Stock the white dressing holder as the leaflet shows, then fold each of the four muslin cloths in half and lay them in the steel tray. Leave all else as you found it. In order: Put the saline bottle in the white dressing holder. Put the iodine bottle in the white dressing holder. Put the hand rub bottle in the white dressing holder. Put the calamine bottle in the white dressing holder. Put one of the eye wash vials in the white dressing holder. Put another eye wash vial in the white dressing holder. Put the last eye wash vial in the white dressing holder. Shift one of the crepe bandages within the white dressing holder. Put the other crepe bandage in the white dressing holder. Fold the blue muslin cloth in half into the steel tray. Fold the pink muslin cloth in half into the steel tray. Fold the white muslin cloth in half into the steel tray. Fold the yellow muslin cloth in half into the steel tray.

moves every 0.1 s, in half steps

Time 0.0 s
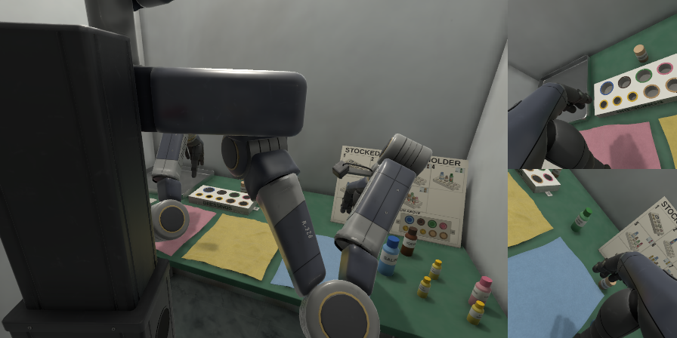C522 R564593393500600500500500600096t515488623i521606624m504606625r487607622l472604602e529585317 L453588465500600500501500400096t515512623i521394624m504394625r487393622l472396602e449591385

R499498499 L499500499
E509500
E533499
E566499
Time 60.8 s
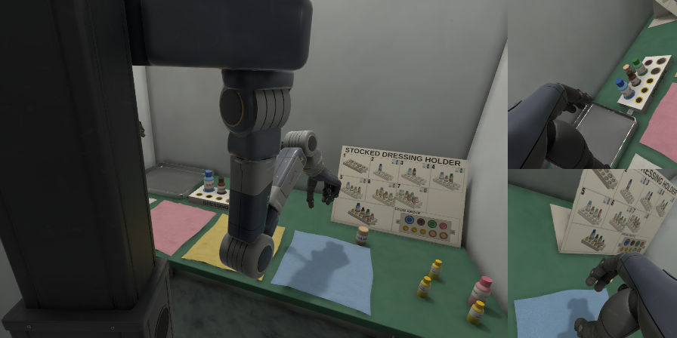C522 R555602432500600501587500549046t515517624i524577625m506578625r490540566l478539559e498596365 L387569481521597515421526444096t515512623i521394624m504394625r487393622l472396602e386578418

R580504441498522500500
R580504443500520500500
R580502443500520498500
R584502440500522498500
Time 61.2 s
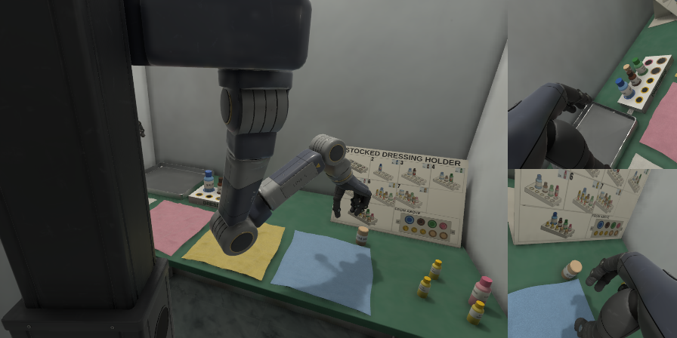C522 R573602420500600501594500535046t515517624i524578625m506578625r490540566l478539559e490594383 L387569481521597515421526444096t515512623i521394624m504394625r487393622l472396602e386578418

R584500440500522500500
R584500440500522500500
R584502440500522498500
R582502440498522498500
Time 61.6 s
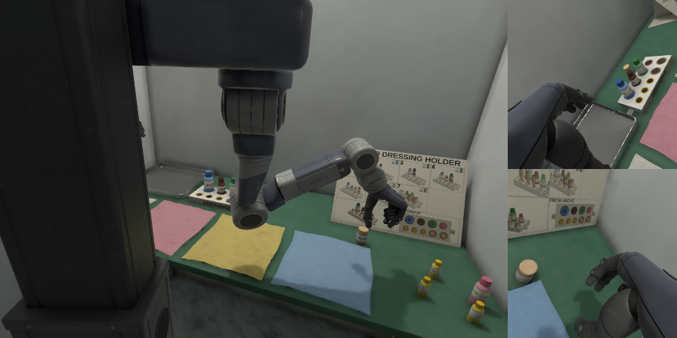C522 R591603407499600501598501519046t515517624i524578625m506578625r490540566l478539559e498590401 L387569481521597515421526444096t515512623i521394624m504394625r487393622l472396602e386578418

R582502440500522498500
R582502440500522498500
R582504440500522498500e572468534
R583504444500522498500
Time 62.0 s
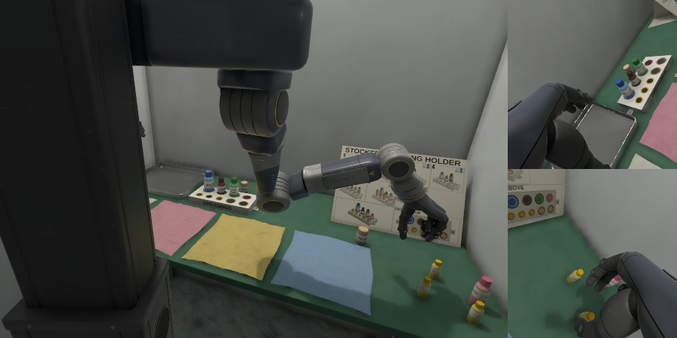C522 R610604394500600501600500502046t515517624i524578625m506578625r490540566l478539559e514583411 L387569481521597515421526444096t515512623i521394624m504394625r487393622l472396602e386578418

R583508446500522498500
R583512448500522498500
R583514448500522498500
R584514450500522498500
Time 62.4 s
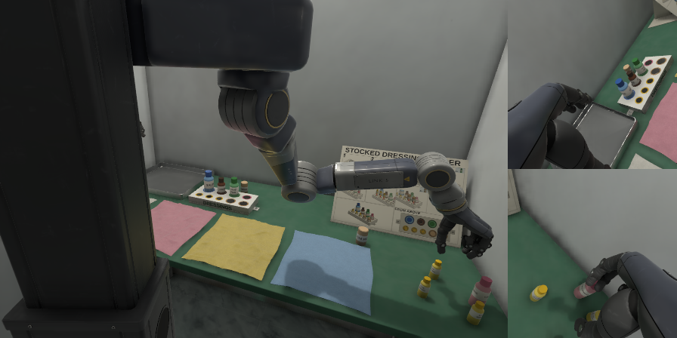C522 R629607382500600500599500486046t515517624i524578625m506578625r490540566l478539559e531576412 L387569481521597515421526444096t515512623i521394624m504394625r487393622l472396602e386578418

R582518451500522500500
R575524456500520500500
R549530470500512498500
R523532485
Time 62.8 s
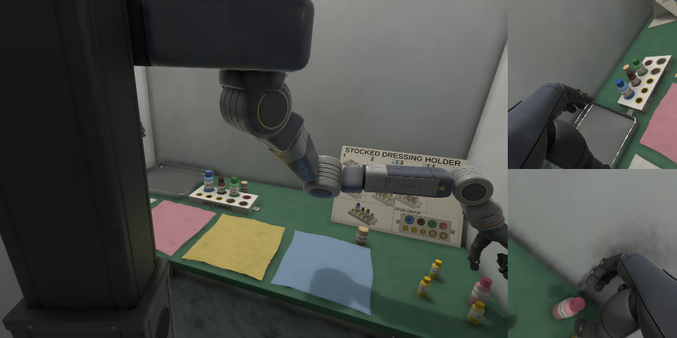C522 R642612374499600500597501475046t515517624i524578625m506578625r490540566l478539559e545569406 L387569481521597515421526444096t515512623i521394624m504394625r487393622l472396602e386578418

R505522497
hold
hold
hold
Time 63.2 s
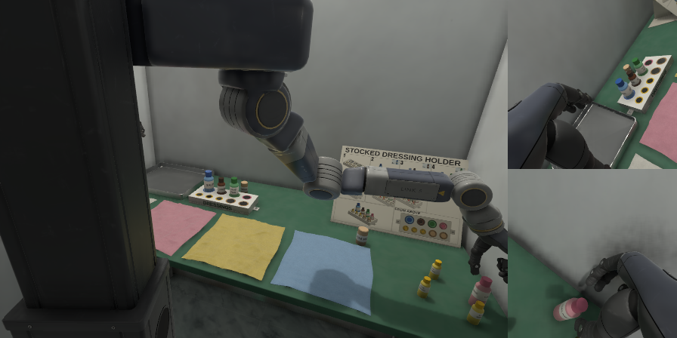C522 R643614374500600500597500475046t515517624i524578625m506578625r490540566l478539559e545570405 L387569481521597515421526444096t515512623i521394624m504394625r487393622l472396602e386578418

hold
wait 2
R496498499
hold
hold
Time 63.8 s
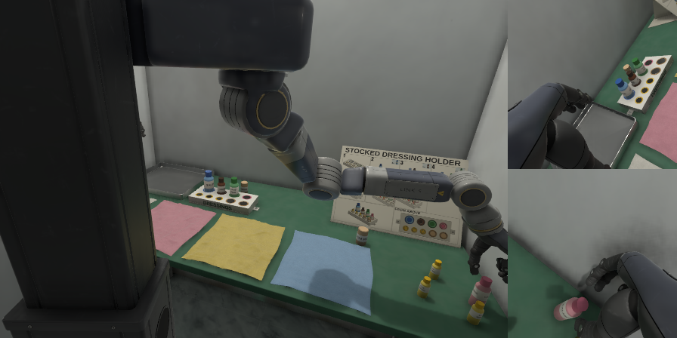C522 R642614374500600500597500475046t515517624i524578625m506578625r490540566l478539559e545570406 L387569481521597515421526444096t515512623i521394624m504394625r487393622l472396602e386578418

hold
R498514498
R498530498
R498538498
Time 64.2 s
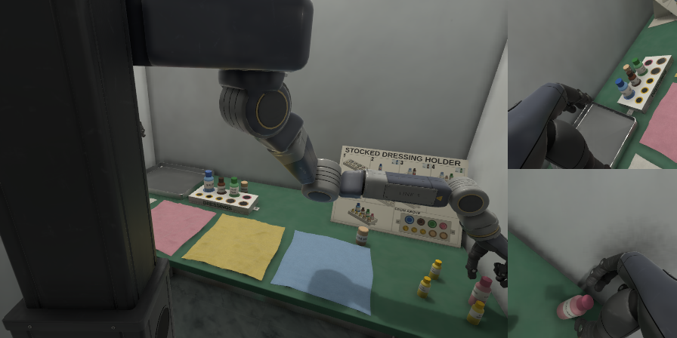C522 R642619374500600500597500475046t515517624i524578625m506578625r490540566l478539559e544571405 L387569481521597515421526444096t515512623i521394624m504394625r487393622l472396602e386578418

R500536498e495504497
R497536496e498504498
R497532496
R497520496
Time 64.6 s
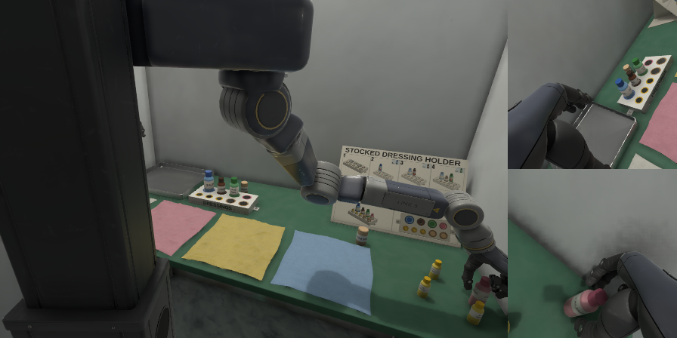C522 R642627374500600500597500475046t515517624i524578625m506578625r490540566l478539559e543572404 L387569481521597515421526444096t515512623i521394624m504394625r487393622l472396602e386578418

hold
hold
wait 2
Rt500504500i500496500m500496500
Rt500505500
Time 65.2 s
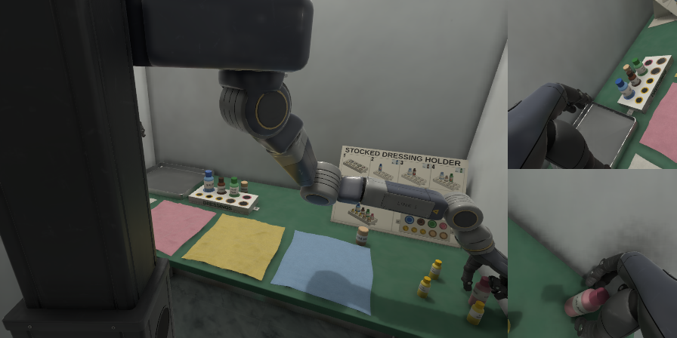C522 R642627374500600500597500475042t515519624i524575625m506576625r490540566l478539559e543573403 L387569481521597515421526444096t515512623i521394624m504394625r487393622l472396602e386578418

Ri500495500m500495500
Rt500504500i500496500m500496500
Rt500503500i500496500m500496500
Rt500503500i500496500m500496500
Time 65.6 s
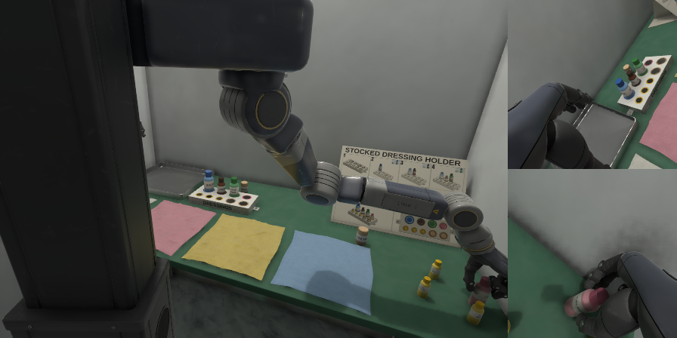C522 R642627374500600500597500475032t515523624i524570625m506570625r490540566l478539559e543573403 L387569481521597515421526444096t515512623i521394624m504394625r487393622l472396602e386578418

Rt500503500i500496500m500496500
Rt500503500i500496500m500496500
Rt500504500i500496500m500496500
Ri500496500m500496500
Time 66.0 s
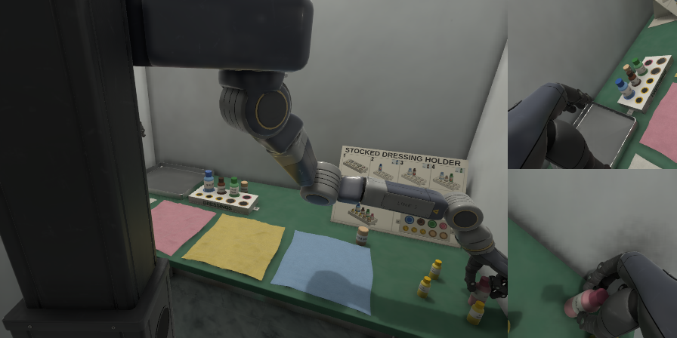C522 R642627374500600500597500475025t515526624i524566625m506566625r490540566l478539559e543573403 L387569481521597515421526444096t515512623i521394624m504394625r487393622l472396602e386578418

Rt500499500i500501500m500495500
Rt500504499i499498499m500499499
Rt501512497i499495498m500497498r500500498l501500498
Rt501514497i499494499m500497498r500500497
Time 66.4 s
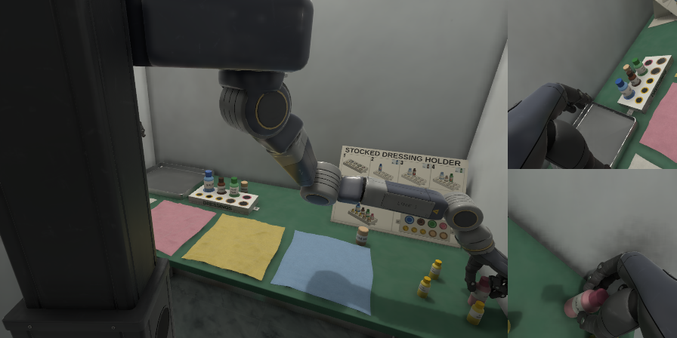C522 R642627374500600500597500475023t515527624i524566625m506565625r490540565l479539558e543573403 L387569481521597515421526444096t515512623i521394624m504394625r487393622l472396602e386578418

Rm500496498r500500497l501500497
Rm500495498r500500497
Ri499493498r500500497l501500497
Rr500500497
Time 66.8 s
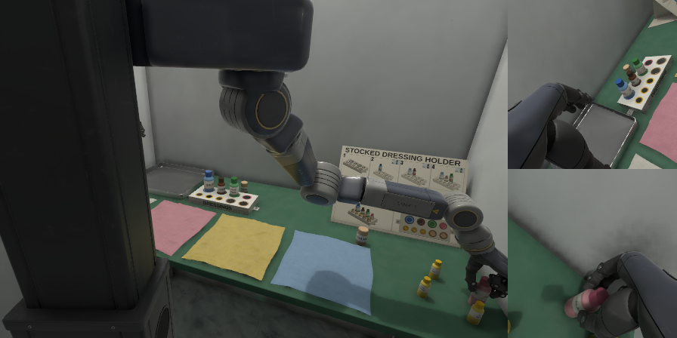C522 R642627374500600500597500475023t516527624i524566625m506565625r490540561l479539555e543573403 L387569481521597515421526444096t515512623i521394624m504394625r487393622l472396602e386578418

Rr500500497l500500498
R498494498t501513497r500501497l500500498
R498472500m500494498
R498448500i499493498r500501498l500501498
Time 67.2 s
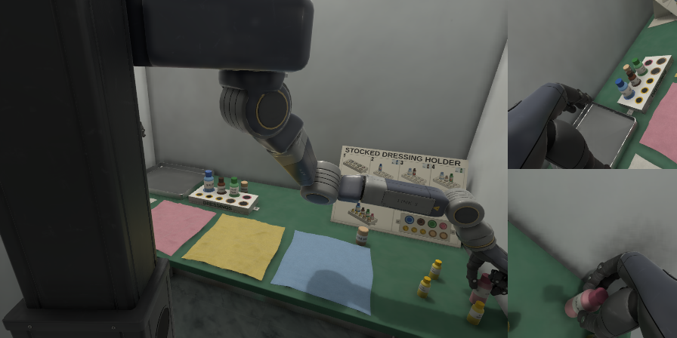C522 R642623374500600500597500475023t515527624i524566625m506565625r490541558l479539553e543572404 L387569481521597515421526444096t515512623i521394624m504394625r487393622l472396602e386578418

R496436501t501514496
R493436504t501515496i499492498r499501499
R480440512500496500500t501516496i499491498m500493498r499501499l500501499
R464448522500492500500
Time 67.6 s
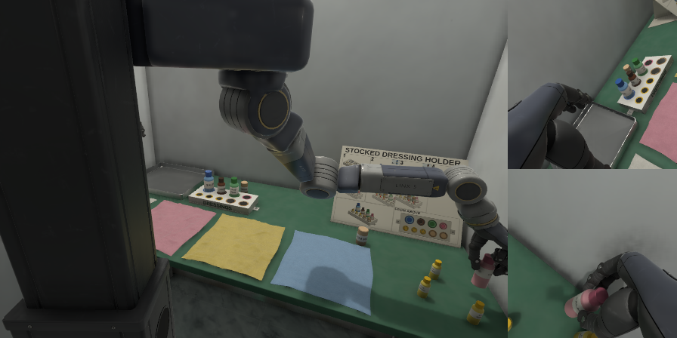C522 R639610376500600500597500477022t515528624i524566625m506565625r490542557l478541551e543570407 L387569481521597515421526444096t515512623i521394624m504394625r487393622l472396602e386578418

R440468537500486500500t501516495r500501499l500501499
R422488547500480500500m500493497r500502499
R415496552500478500500e424534518
R415498552500478502500
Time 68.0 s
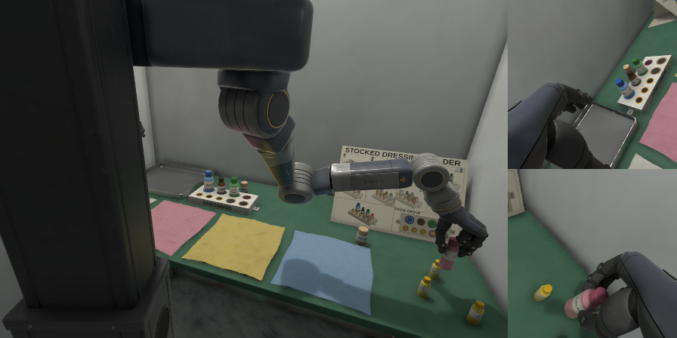C522 R623607387501600500600499491022t515528624i524566626m506565625r490543556l478541551e529577412 L387569481521597515421526444096t515512623i521394624m504394625r487393622l472396602e386578418

R415500552500478502500
R417500552502478502500
R417498552502478502500
R415498552500478502500
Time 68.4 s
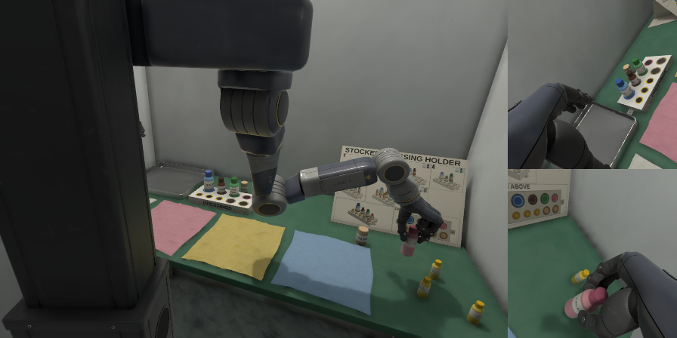C522 R605607399501600500600499508022t515528624i524566626m506565625r490543556l478541550e511585409 L387569481521597515421526444096t515512623i521394624m504394625r487393622l472396602e386578418

R415500552500478502500
R415500552500478502500e428526449
R415500552500478502500e435524440
R415500554500478502500e446524423
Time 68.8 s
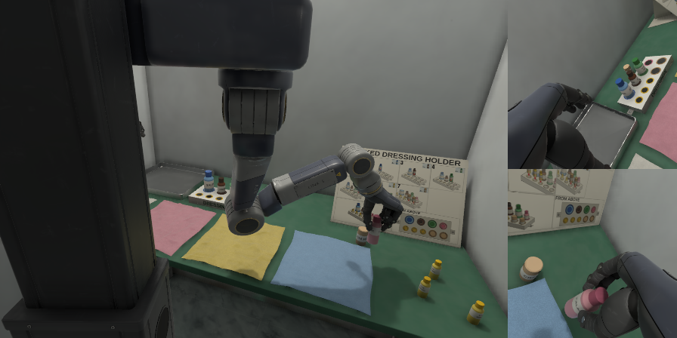C522 R586606411501600500597499525022t515528624i524566626m506565625r490543556l478541550e495591397 L387569481521597515421526444096t515512623i521394624m504394625r487393622l472396602e386578418

R415502552500478502500e461524408
R419500551502478502500e493522377
R424498548502480502500e540516349
R430500545500482502500e559502370
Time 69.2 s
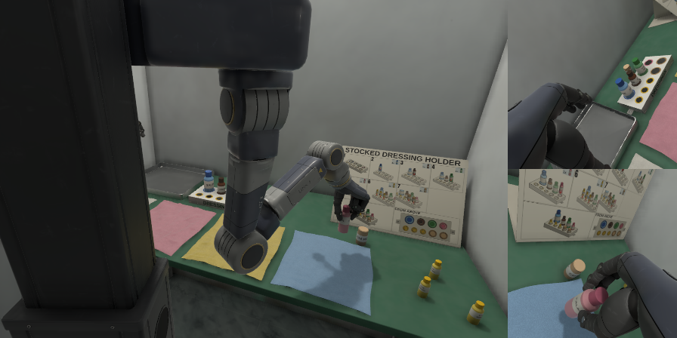C522 R569606423501600500592499540022t515528624i524566626m506565625r490543556l478541550e495596370 L387569481521597515421526444096t515512623i521394624m504394625r487393622l472396602e386578418

R426504546500482502500e547494419
R421504551500480502500t502515496e527496462
R422502559500478502500e510500498
R426502568500480502500
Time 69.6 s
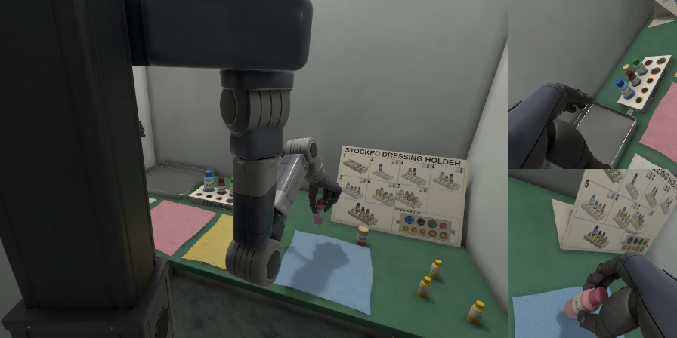C522 R552606435500600500584500554022t516528624i524566626m506565625r490543556l478541550e502595359 L387569481521597515421526444096t515512623i521394624m504394625r487393622l472396602e386578418

R431502571500480502500
R433504571500480500500
R435504571502480500500
R435502571502480502500
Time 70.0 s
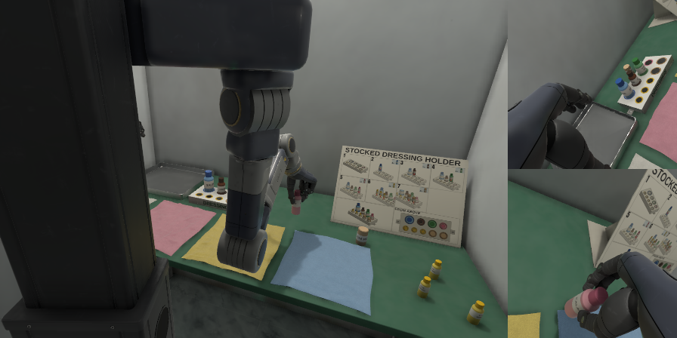C522 R537608452500600500575500566022t516528624i524566626m506565625r490543556l478541550e496596369 L387569481521597515421526444096t515512623i521394624m504394625r487393622l472396602e386578418

R435502571500480502500
R433504573500480500500
R433504573502480500500
R433502571502480500500
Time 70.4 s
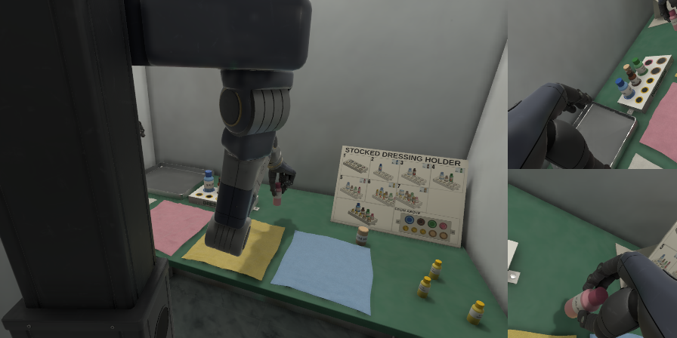C522 R522609468500600500564500577022t516528624i524566626m506565625r490543556l478541550e487594380 L387569481521597515421526444096t515512623i521394624m504394625r487393622l472396602e386578418

R435502571500480500500
R435502572500480500500e457480552
R435502572502482500500
R435502571502482500500
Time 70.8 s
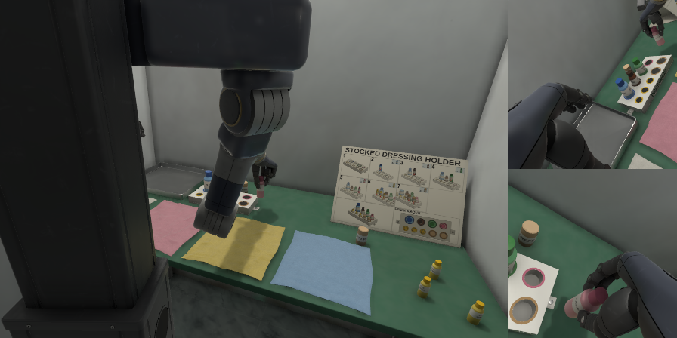C522 R508609485500600500552500585022t516528624i524566626m506565625r490543556l478541550e479590391 L387569481521597515421526444096t515512623i521394624m504394625r487393622l472396602e386578418

R438506568502480502500
R440514565502480502500
R455518550500486500500
R477520527500494500500
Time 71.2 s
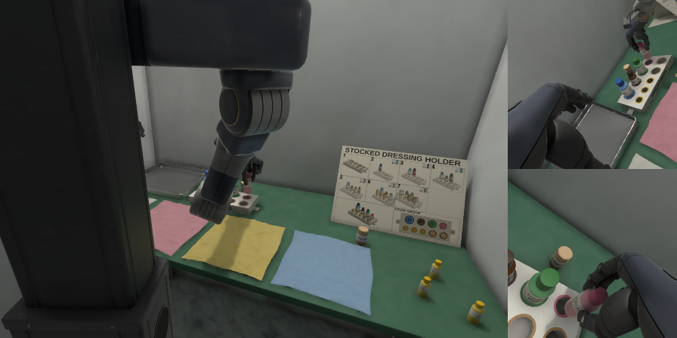C522 R496613497500600499542500591022t516528624i524566626m506565625r490543556l478541550e475586399 L387569481521597515421526444096t515512623i521394624m504394625r487393622l472396602e386578418

R490522510
R496524503
R500520500
hold
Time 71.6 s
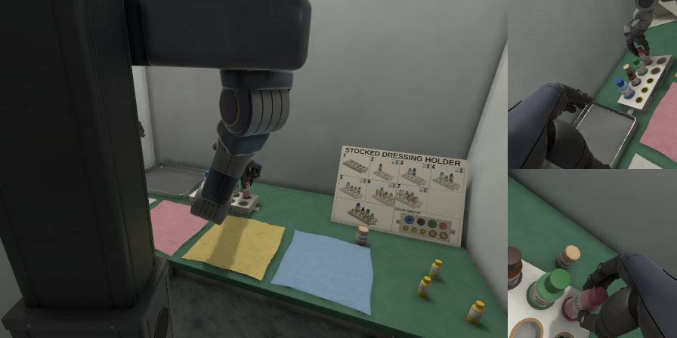C522 R495617499500600500541500591022t516528624i524566626m506565625r490543556l478541550e475586399 L387569481521597515421526444096t515512623i521394624m504394625r487393622l472396602e386578418

hold
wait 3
R504498497
hold
hold
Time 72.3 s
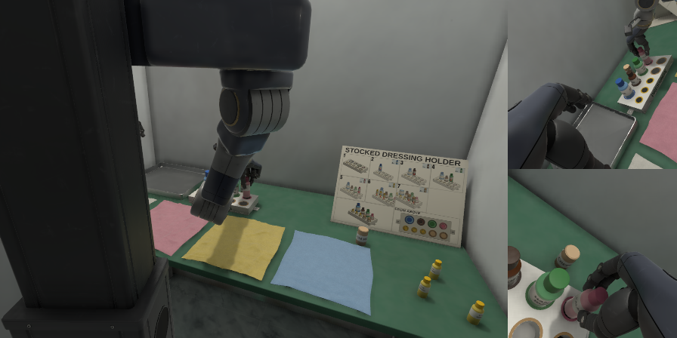C522 R496617498500600500542500591022t516528624i524566626m506565625r490543556l478541550e475586399 L387569481521597515421526444096t515512623i521394624m504394625r487393622l472396602e386578418

hold
R502500498
hold
R502502498
R502504498
R502506498
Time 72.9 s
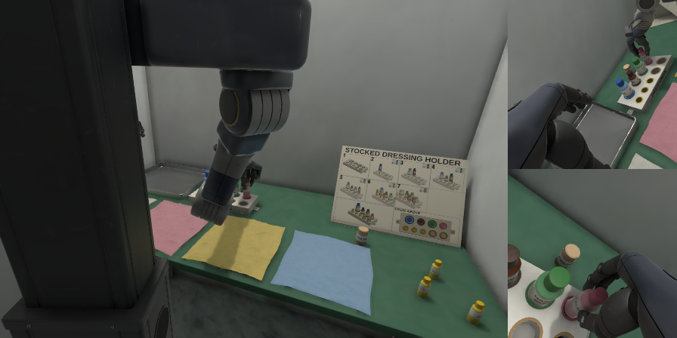C522 R496618498500600500542500591022t516528624i524566626m506565625r490543556l478541550e475586399 L387569481521597515421526444096t515512623i521394624m504394625r487393622l472396602e386578418

R502506498
R502504498
R502504498
R502504498
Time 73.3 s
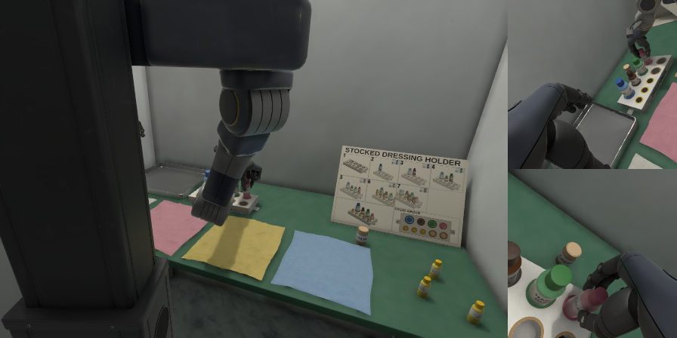C522 R496620498500600500542500591022t516528624i524566626m506565625r490543556l478541550e476587399 L387569481521597515421526444096t515512623i521394624m504394625r487393622l472396602e386578418

R500504498
hold
hold
R502498498
hold
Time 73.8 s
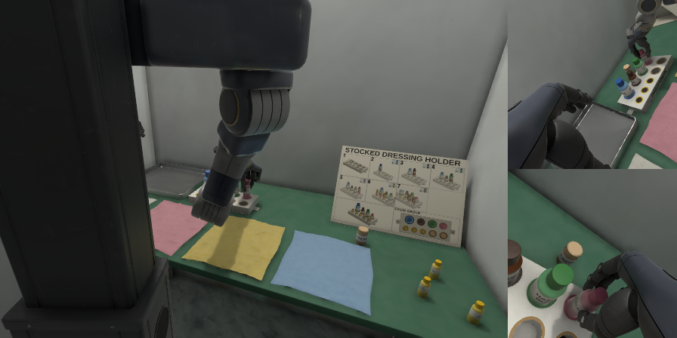C522 R496620498500600500542500591022t516528624i524566626m506565625r490543556l478541550e476587398 L387569481521597515421526444096t515512623i521394624m504394625r487393622l472396602e386578418

hold
R502504498
R502508498
R502510498
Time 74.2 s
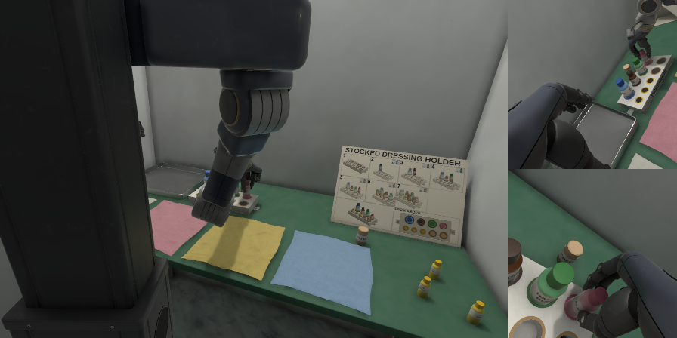C522 R496621498500600500542500591022t516528624i524566626m506565625r490543556l478541550e476587398 L387569481521597515421526444096t515512623i521394624m504394625r487393622l472396602e386578418

R502512498t503515496i499490497m499494498
R500512498
R500510498
R502510498
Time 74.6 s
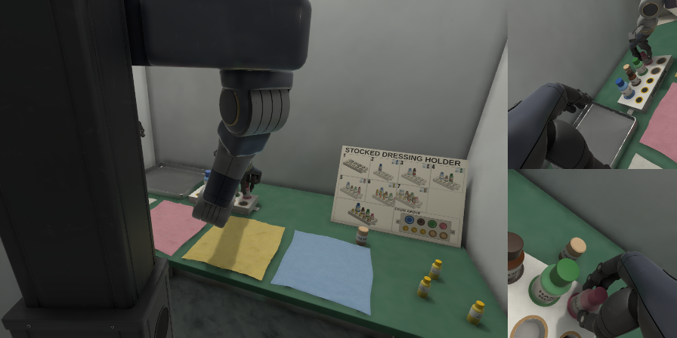C522 R496624498500600500542500591022t516528624i524565625m505564625r490543556l478541550e477587398 L387569481521597515421526444096t515512623i521394624m504394625r487393622l472396602e386578418

R502510498
hold
R500502498
hold
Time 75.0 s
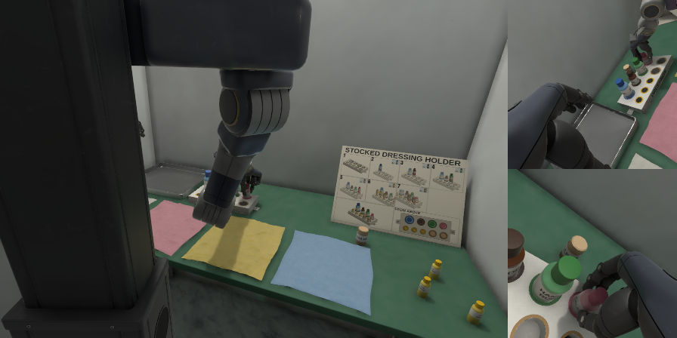C522 R496625498500600500542500591022t516528624i524565625m505564625r490543556l478541550e477587397 L387569481521597515421526444096t515512623i521394624m504394625r487393622l472396602e386578418

hold
Rt500508498i499495498m500497499
Rt501500500i500500501m500499500
Rt500499500i500502500m500502500
Rt500498500i500503500m500503500
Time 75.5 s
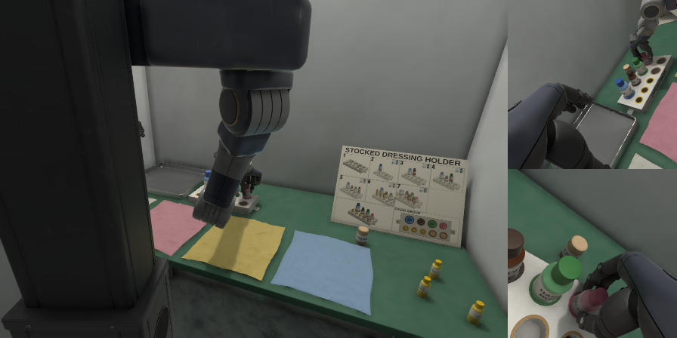C522 R496625498500600500542500591025t516526624i525567626m505565625r490543556l478541550e477587397 L387569481521597515421526444096t515512623i521394624m504394625r487393622l472396602e386578418

Rt500497500i500504500m500504500
Rt500492500i500508500m500509500r500499502l500499501
Ri500508500m500509500r500496504l500499503
Rt499495500i499505500r500499505l501498506
